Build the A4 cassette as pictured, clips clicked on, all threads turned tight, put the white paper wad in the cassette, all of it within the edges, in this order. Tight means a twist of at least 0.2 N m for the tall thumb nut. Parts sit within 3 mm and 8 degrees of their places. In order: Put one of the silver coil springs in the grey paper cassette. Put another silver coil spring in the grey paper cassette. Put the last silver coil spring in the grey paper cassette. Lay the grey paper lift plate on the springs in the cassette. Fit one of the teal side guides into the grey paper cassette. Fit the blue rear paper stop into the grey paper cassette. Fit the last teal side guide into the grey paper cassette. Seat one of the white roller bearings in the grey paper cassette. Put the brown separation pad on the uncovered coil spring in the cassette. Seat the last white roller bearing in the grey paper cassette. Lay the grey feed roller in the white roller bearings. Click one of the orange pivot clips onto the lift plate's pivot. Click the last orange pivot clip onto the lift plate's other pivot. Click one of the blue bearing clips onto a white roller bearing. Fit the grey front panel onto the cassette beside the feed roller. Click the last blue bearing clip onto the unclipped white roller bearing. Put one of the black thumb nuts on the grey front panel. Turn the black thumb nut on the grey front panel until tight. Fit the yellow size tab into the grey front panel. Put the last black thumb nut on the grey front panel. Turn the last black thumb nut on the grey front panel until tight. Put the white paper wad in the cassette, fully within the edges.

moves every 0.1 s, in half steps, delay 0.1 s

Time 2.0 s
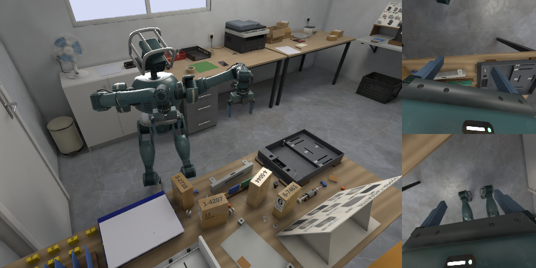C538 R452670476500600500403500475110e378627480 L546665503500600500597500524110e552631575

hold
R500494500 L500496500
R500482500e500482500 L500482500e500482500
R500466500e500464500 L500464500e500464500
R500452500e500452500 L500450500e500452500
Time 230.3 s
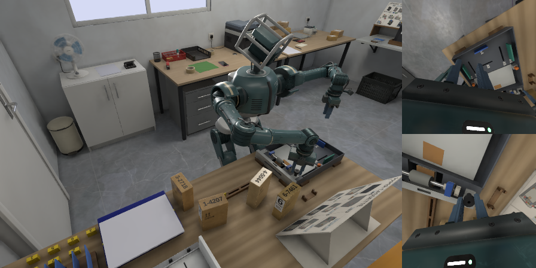C538 R611705437500600500586500448025e537636426 L669675516500600500481500402035e694636585

R500500500500548500500
hold
hold
hold
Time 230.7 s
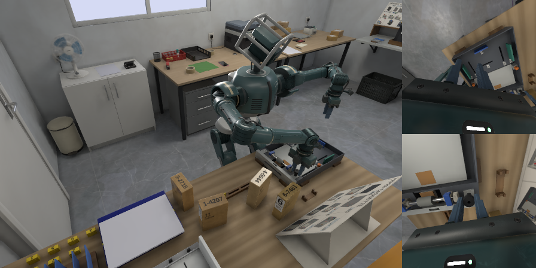C538 R611705437500600500557500418025e538634426 L669675516500600500481500402035e694636585

R500500500500500500510
R500500500500500500508
hold
hold
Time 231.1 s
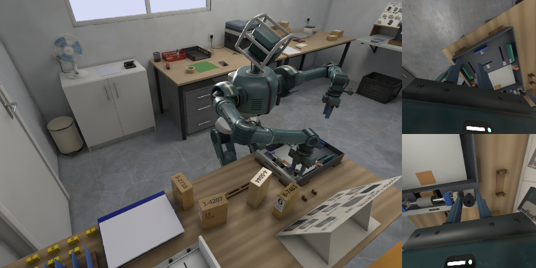C538 R611705437500600500557500418033e538634426 L669675516500600500481500402035e694636585

R500500500500474500500
R500500500500430500500
R500500500500396500500
R500500500501384502500
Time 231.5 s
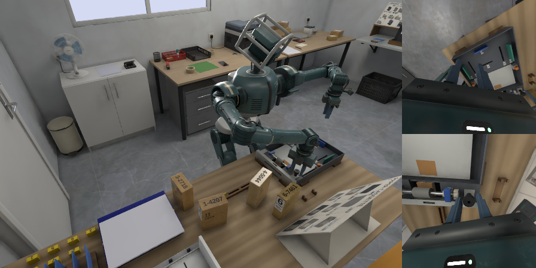C538 R611705437500600500580500440033e538635426 L669675516500600500481500402035e694636585

R500500500501380502500
R500500500500382500500
R500500500502382499500
R500500500502382499500
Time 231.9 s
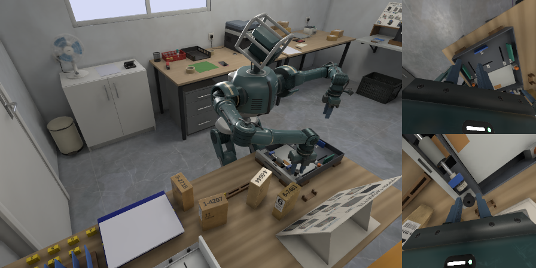C538 R611705437500600500598500520033e538636426 L669675516500600500481500402035e694636585

R500500500500382500500e503498501
R500500500500382500500
R500500500500382500500
R500500500500382500500
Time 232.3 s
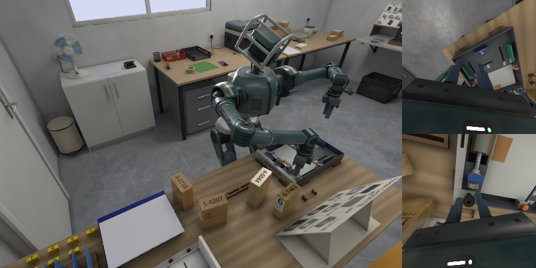C538 R611705438500600500549500587033e538637426 L669675516500600500481500402035e694637585

R500500500500380500500
R500500500502382499500
R500500500502382499500
R500500500500382500500e500500500
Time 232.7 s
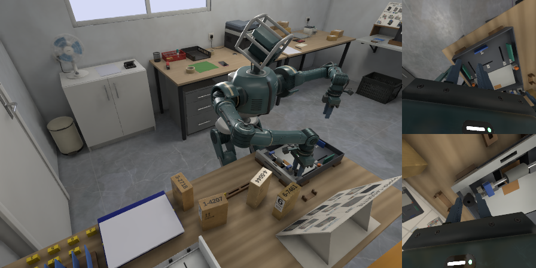C538 R611705437500600500468500595033e537638426 L669675516500600500481500402035e694637585

R500500500500382500500
R500500500500382500500
R500500500500382500500
R500500500500380500500
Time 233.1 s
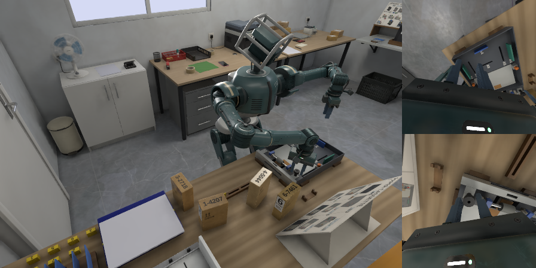C538 R611705437500600500408500538033e537638426 L669675516500600500481500402035e694636585

R500500500501382502500
R500500500501382502500e503496501
R500500500500382500500
R500500500500382500500
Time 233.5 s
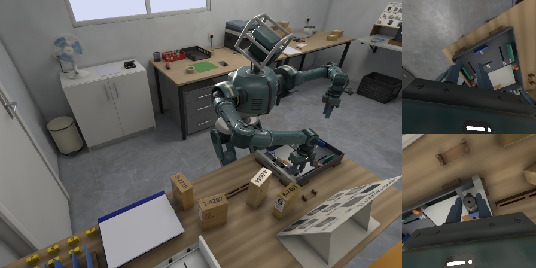C538 R611705437500600500410500455033e537639426 L669675516500600500481500402035e694636585

R500500500500382500500
R500500500500382500500
R500500500500406500467
R500500500500452500500
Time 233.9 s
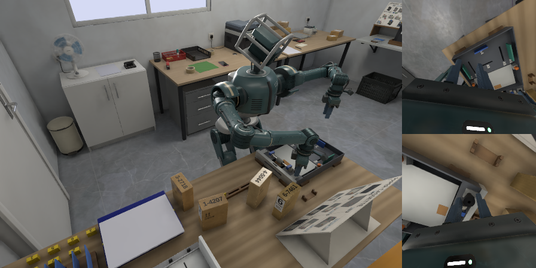C538 R611705437500600500473500404033e537639426 L669675516500600500481500402035e694636585

hold
hold
R500500500500526500500
R500500500500572500500
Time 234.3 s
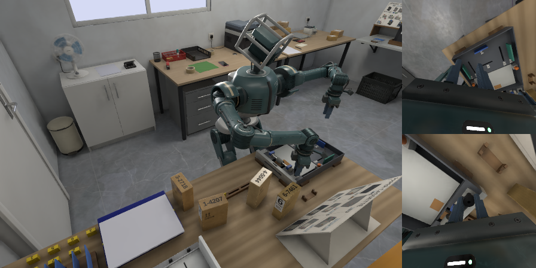C538 R611705437500600500484500401025e537639426 L669675516500600500481500402035e694636585

R500500500500606500500e503494501
R500500500500616500500
R500500500500618500500
R500500500500618500500
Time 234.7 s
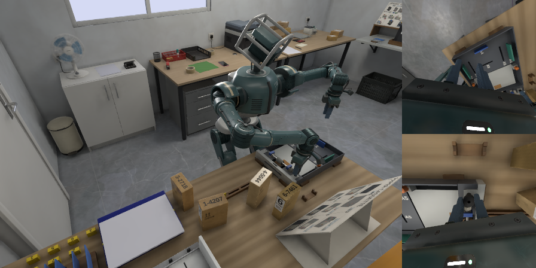C538 R611705437500600500416500446025e537638426 L669675516500600500481500402035e694637585

R500500500500618500500
R500502500500618500500e503494501
R500502500500618500500
R500500500500618500500
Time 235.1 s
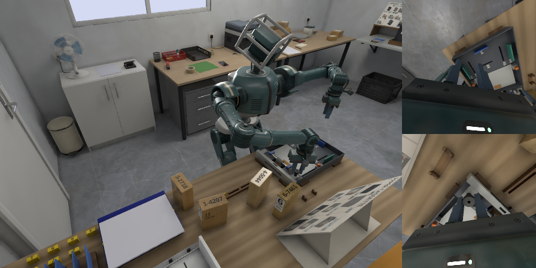C538 R611705437500600500401500517025e537638426 L669675516500600500481500402035e694637585

R500500500498618501500
R500500500498618501500
R500500500498618501500
R500502500500618500500
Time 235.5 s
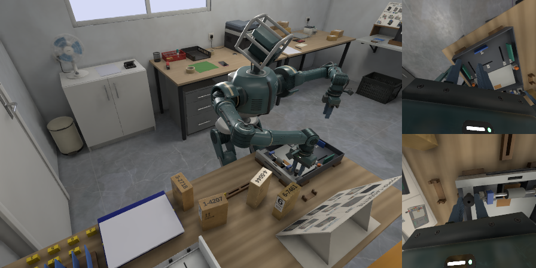C538 R611705437500600500448500585025e537638426 L669675516500600500481500402035e694637585

R500500500500620500500e503494501
R500500500498618501500
R500500500498618501500
R500500500498618501500
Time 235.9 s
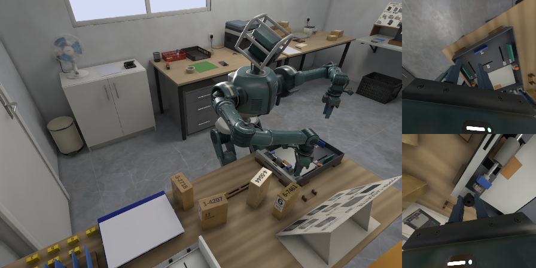C538 R611705437500600500530500595025e537637426 L669675516500600500481500402035e694637585

R500500500498618501500
R500502500498618501500
R500500500498618501500e503494501
R500500500498618501500
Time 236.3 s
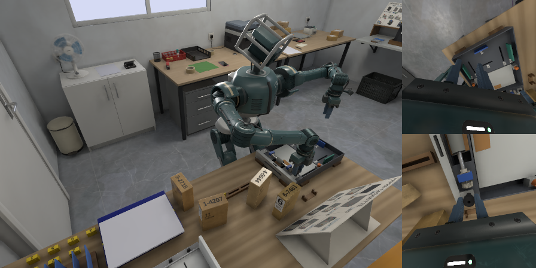C538 R611705437500600501591499541025e537637426 L669675516500600500481500402035e694637585

R500500500498618501500
R500500500498618501500
R500500500499618503500e508490502
R500500500499618503500
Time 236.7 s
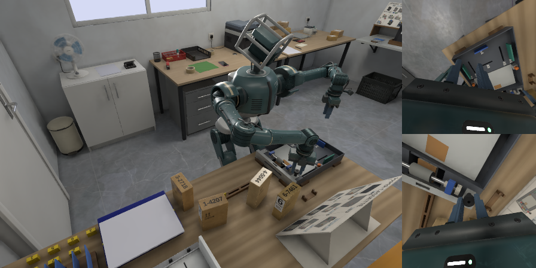C538 R611705437501600500591500458025e537636426 L669675516500600500481500402035e694636585

R500500500500594500500
R500500500500548500500
hold
hold
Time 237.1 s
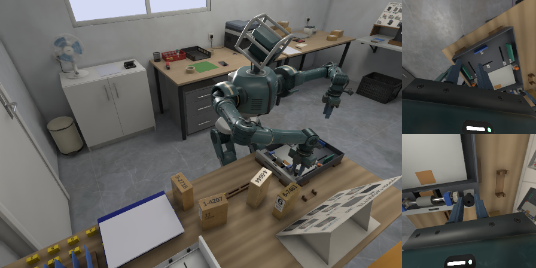C538 R611705437500600500557500418025e538635426 L669675516500600500481500402035e694636585

R500500500500500500510
R500500500500500500508
hold
hold
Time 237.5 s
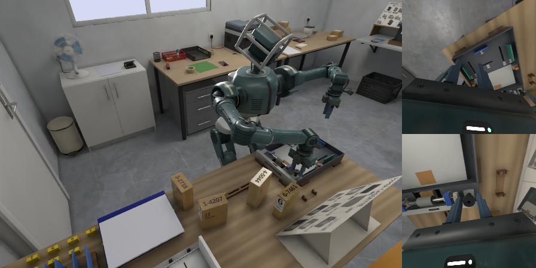C538 R611705437500600500557500418033e538635426 L669675516500600500481500402035e694636585

R500500500500492500500
R500500500500452500500
R500500500500410500500
R500502500501388502500
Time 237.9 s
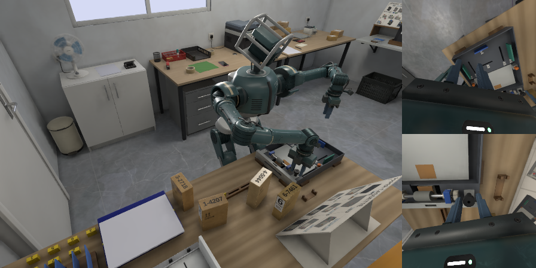C538 R611705437500600500574500433033e538635426 L669675516500600500481500402035e694636585

R500502500501382502500
R500500500500380500500
R500500500500382500500
R500500500500382500500e503498501
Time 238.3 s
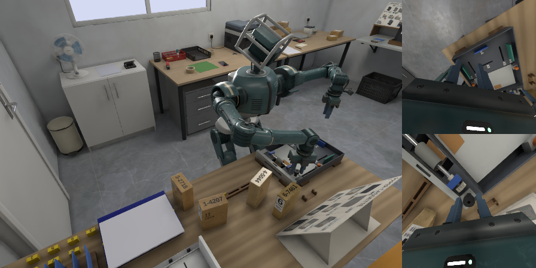C538 R611705437500600500599500511033e538637426 L669675516500600500481500402035e694636585

R500500500502382499500
R500498500502382499500
R500500500500382500500
R500500500500382500500
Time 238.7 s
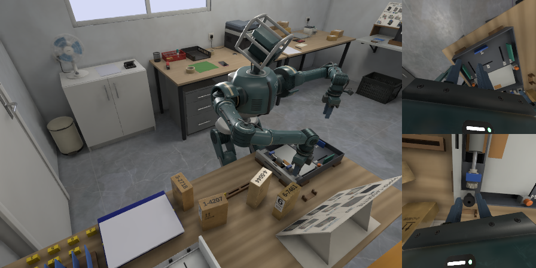C538 R611705437500600500558500582033e537637426 L669675516500600500481500402035e694637585

R500500500500382500500
R500500500500384500500
R500500500500382500500e500498500
R500500500500382500500
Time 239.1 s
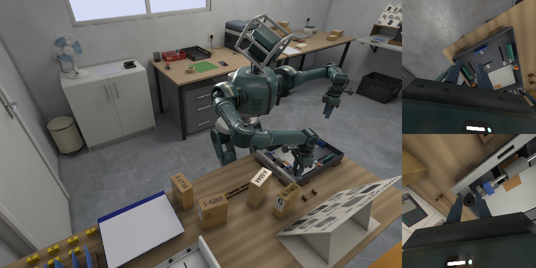C538 R611705437500600500477500597033e537638426 L669675516500600500481500402035e694637585

R500500500500382500500
R500502500501382502500
R500500500501382502500
R500500500502382499500
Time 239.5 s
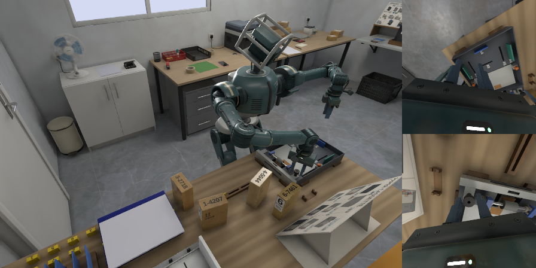C538 R611705437500600500407500538033e537638426 L669675516500600500481500402035e694636585

R500500500502382499500
R500500500500382500500
R500500500500382500500e503494501
R500500500500382500500
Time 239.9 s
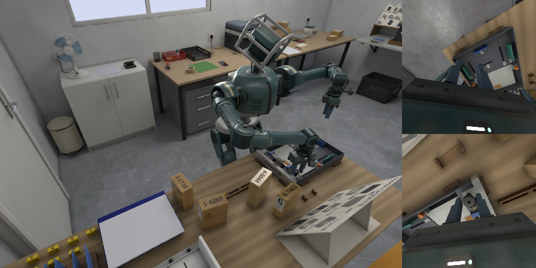C538 R611705437500600500406500465033e537639426 L669675516500600500481500402035e694636585

R500500500500382500500
R500500500500382500500
R500500500500390500467
R500500500500428500500
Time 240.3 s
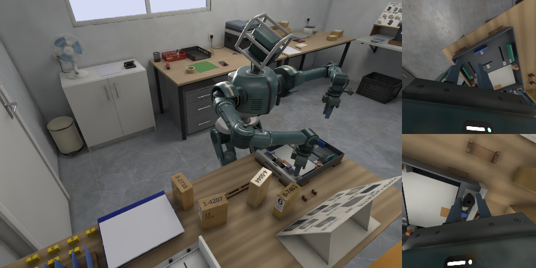C538 R611705437500600500464500407032e537639426 L669675516500600500481500402035e694636585

hold
hold
R500500500500508500500
R500500500500550500500
